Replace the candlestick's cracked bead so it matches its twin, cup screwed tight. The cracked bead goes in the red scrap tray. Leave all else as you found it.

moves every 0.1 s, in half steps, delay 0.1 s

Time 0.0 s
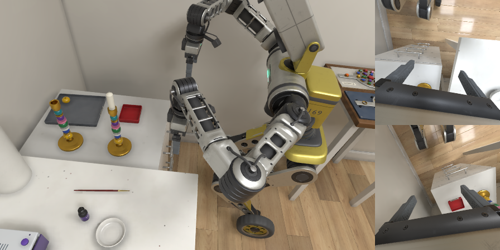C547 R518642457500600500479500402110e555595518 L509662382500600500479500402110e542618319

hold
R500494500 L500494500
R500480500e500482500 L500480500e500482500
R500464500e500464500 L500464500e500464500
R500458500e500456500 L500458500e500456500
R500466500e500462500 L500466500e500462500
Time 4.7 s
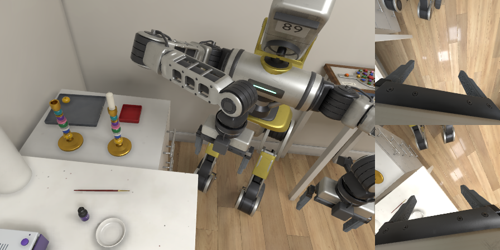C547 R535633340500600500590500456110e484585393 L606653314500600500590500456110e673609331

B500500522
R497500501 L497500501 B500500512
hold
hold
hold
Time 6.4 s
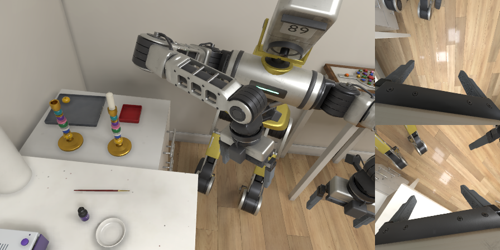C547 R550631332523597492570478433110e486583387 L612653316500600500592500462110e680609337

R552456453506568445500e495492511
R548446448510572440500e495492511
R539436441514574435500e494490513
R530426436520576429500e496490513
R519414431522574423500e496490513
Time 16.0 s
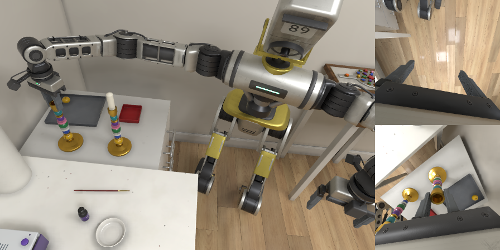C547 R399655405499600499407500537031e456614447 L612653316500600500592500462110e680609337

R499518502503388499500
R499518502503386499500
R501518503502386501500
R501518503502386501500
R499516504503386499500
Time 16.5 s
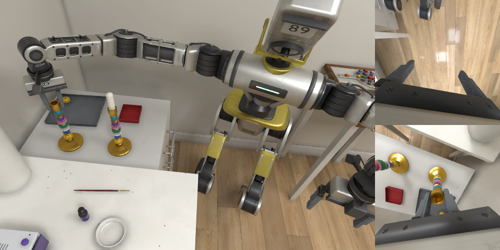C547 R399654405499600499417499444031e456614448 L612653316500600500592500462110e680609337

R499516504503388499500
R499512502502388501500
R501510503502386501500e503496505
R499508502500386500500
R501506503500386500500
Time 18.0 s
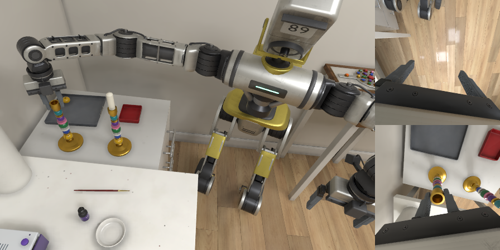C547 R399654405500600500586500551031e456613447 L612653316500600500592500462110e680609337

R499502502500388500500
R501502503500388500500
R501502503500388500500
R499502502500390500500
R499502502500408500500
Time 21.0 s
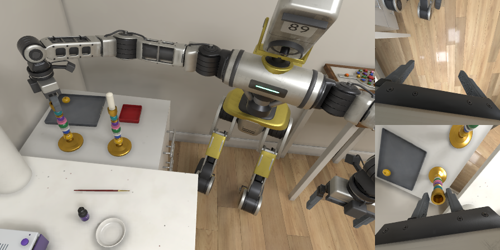C547 R399654406500600500556500417042e456615447 L612653316500600500592500462110e680609337

R500500500500606500500e503496499
R501500498500608500500
R500498500500608500500
R500500500500606500500
R500500500500606500500
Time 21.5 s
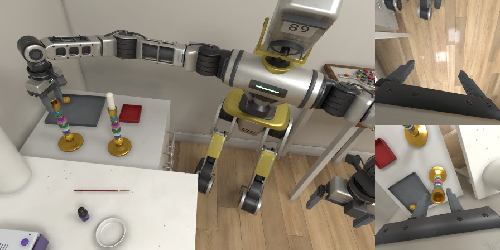C547 R399654406500600500462500407042e456615447 L612653316500600500592500462110e680609337

R500500500500606500500
R500498500500608500500
R500500500500608500500e499494502 Le499500502
R500500500500606500500
R499498502500606500500
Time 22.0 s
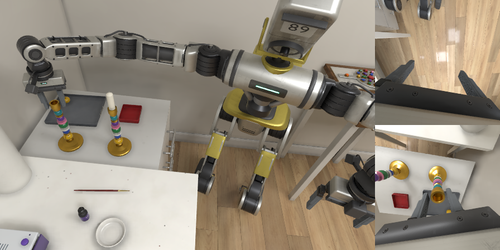C547 R399654405500600500402500479042e456615447 L612653316500600500592500462110e680609337

R500498500500604500500
R500500500500588500500
R500500500500566500500
R500500500500536500500
hold
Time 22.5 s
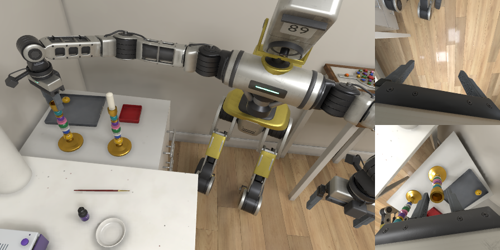C547 R399653406500600500419500558042e456615447 L612653316500600500592500462110e680609337

R500500500502502501500
hold
hold
R500500500500500500478
hold
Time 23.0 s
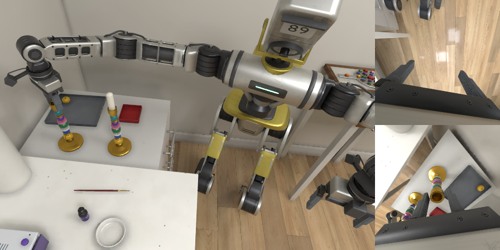C547 R399653406500600501422499563042e456615446 L612653316500600500592500462110e680609337

hold
hold
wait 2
R500500500498476499500
R500500500498448499500
R500500500498422499500
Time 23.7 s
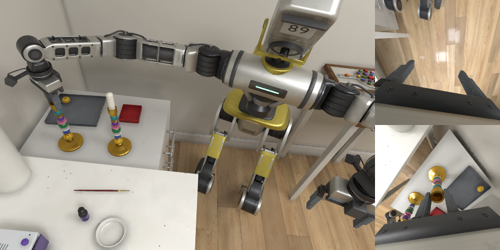C547 R399653406500600501419500558031e456615447 L612653316500600500592500462110e680609337

R498500499500404500500
R498500499500396500500
R498500499500394500500
R500500500500392500500
R500500500500392500500e502492501
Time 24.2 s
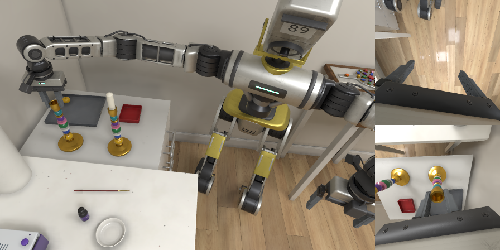C547 R399653406499600500402499478031e456615447 L612653316500600500592500462110e680609337

R500500500501392498500
R500500500501392498500
R501500498501394498500
R501500498501394498500
R501500498501392498500
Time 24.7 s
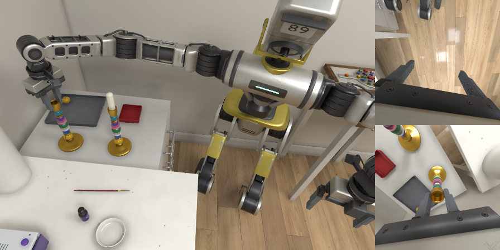C547 R399653405499600500456499410031e456615447 L612653316500600500592500462110e680609337

R500500500500392500500
R500500500500394500500
R500500500500394500500
R502500501500392500500
R502500501500392500500e500494500
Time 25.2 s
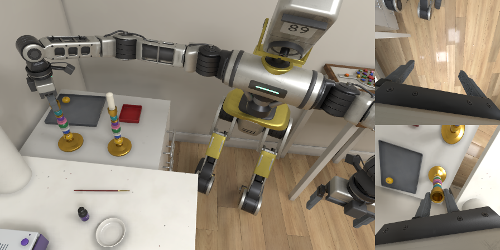C547 R399653405500600499557500418031e456615446 L612653316500600500592500462110e680609337

R502500501500392500500
R502500501500394500500
R502500501500394500500
R502500501500392500500
R502500501500392500500
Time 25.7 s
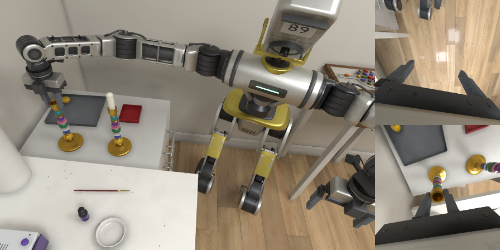C547 R399653405500600500600500501031e456614446 L612653316500600500592500462110e680608337

R501500503500394500500
R499500502500394500500
R499500502500392500500
R499500502500392500500e502494501
R499500502500392500500
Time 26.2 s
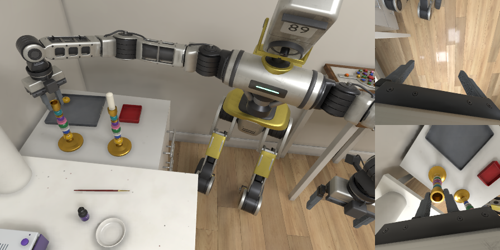C547 R399653405500600500555500584031e456615446 L612653316500600500592500462110e680608337

R499500502500394500500
R499500502500396500500
R499500502500412500500
R500500500500434500500
R500500500500464500500
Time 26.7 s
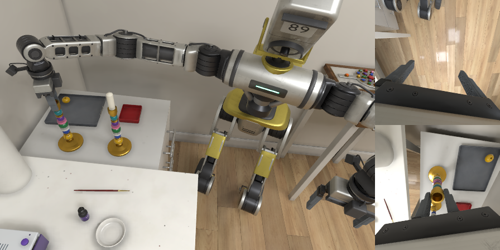C547 R399653405500600500466500594031e456614447 L612653316500600500592500462110e680608337

R500500500500486500500
hold
hold
R500500500500524500511
R500500500500552500500
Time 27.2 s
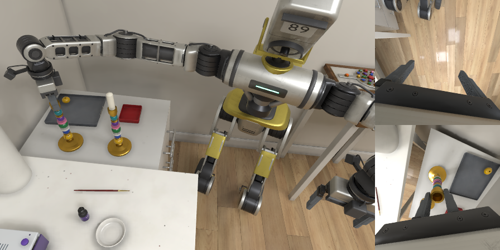C547 R399653405500600500451500587031e456614447 L612653316500600500592500462110e680608337

R500500500500578500500
R501500498500596500500
R501500498500604500500e501492496
R499500497500606500500
R498498499500608500500
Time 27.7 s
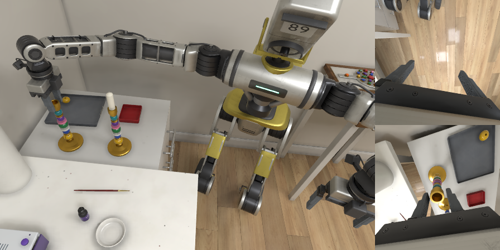C547 R399653405500600500520500598042e456614447 L612653316500600500592500462110e680608337

R500500500500608500500
R500500500500608500500
R498500499500608500500
R498500499500606500500
R500500500500606500500
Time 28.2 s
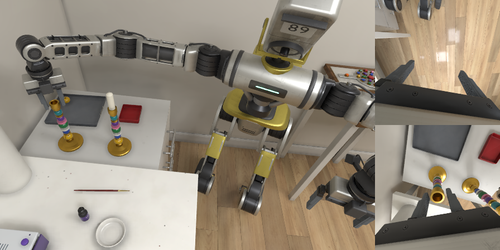C547 R399653405500600500593500538042e456614446 L612653316500600500592500462110e680608337

R500500500500608500500
R498500499500608500500
R498500499500606500500
R500500500500606500500e501494498
R500500500500608500500
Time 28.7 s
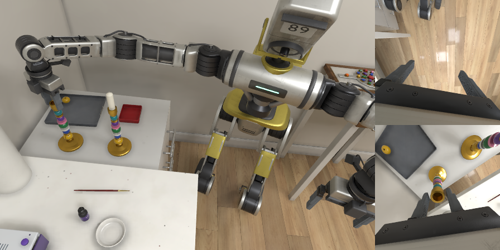C547 R399653405500600500588500453042e456615446 L612653316500600500592500462110e680608337

R499500502500608500500
R499500502500606500500
R499500502500606500500
R500500500500608500500
R500500500500608500500
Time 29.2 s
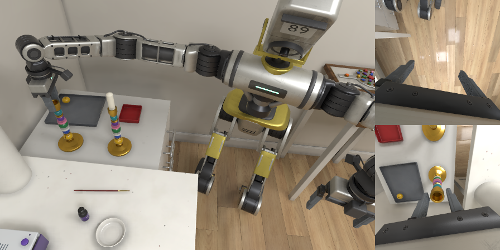C547 R399653405500600500510500401042e456615446 L612653316500600500592500462110e680609337

R500500500500606500500
R500500500500606500500
R502500501500608500500e503494503
R502500501500608500500
R500500500499606502500
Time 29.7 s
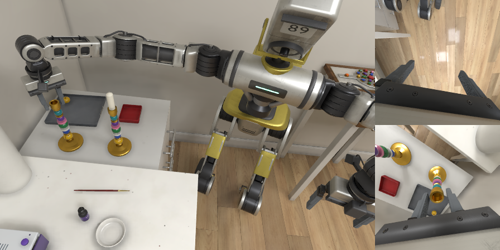C547 R399653405500600500417500444042e456615446 L612653316500600500592500462110e680609337

R499502502500606500500
R500500500500608500500
R502500501500604500500
R503500499500588500500
R500500500500566500500
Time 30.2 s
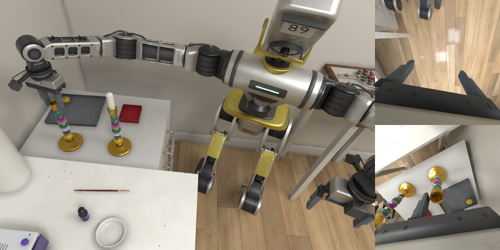C547 R399653405500600500404500528042e456615446 L612653316500600500592500462110e680608337

R500500500500536500500
hold
R500500500500502500500
hold
hold
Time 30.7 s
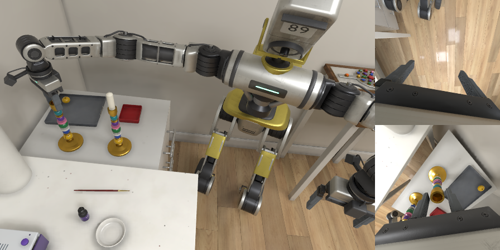C547 R399653405500600500423500563042e456615446 L612653316500600500592500462110e680608337

R500500500500500500478
hold
hold
hold
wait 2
R500500500500476500500
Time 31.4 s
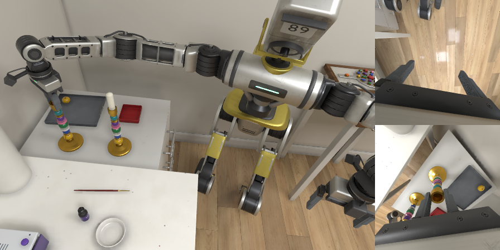C547 R399653405500600500423500563031e456615446 L612653316500600500592500462110e680608337

R500500500500448500500
R500500500500422500500
R500500500500404500500
R500500500500396500500e501494503
R500500500500394500500
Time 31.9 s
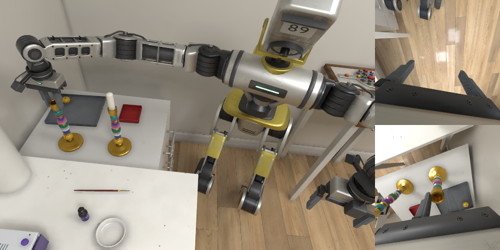C547 R399653405500600500401500517031e456615446 L612653316500600500592500462110e680608337

R500500500500392500500
R500500500500392500500
R500498500500392500500
R500498500500392500500
R500498500500392500500
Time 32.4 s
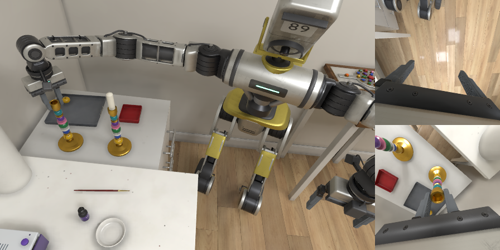C547 R399653405500600500439500421031e456615447 L612653316500600500592500462110e680608337

R500498500500394500500
R500498500500394500500
R500498500501392498500
R500498500501392498500e500492500 Le499500502
R502498501500394500500
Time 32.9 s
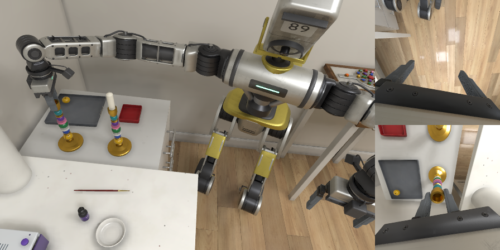C547 R399653405500600500522500402031e456615446 L612653316500600500592500462110e680608337

R500498500500394500500
R500498500500392500500
R500498500500392500500
R500498500500392500500
R500498500500394500500
